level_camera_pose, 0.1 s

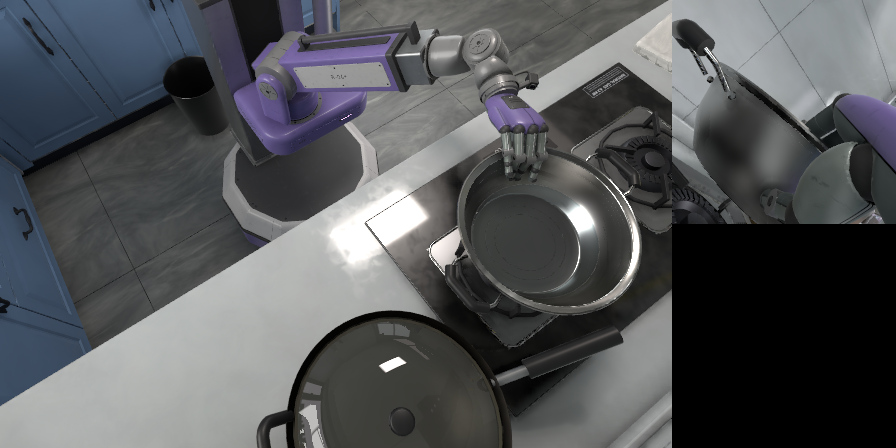R 299 623 378, 4 67 -74, 21 -73 -65, 6, tips 15 35 122, 21 65 121, 5 48 120, -12 54 118, -27 72 108. Camera 1574, -3 91 42, 100 3 0
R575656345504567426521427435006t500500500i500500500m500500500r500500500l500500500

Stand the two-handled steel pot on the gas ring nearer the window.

R577660346505565424521425437000t502539477i500493499m500498499l500495500
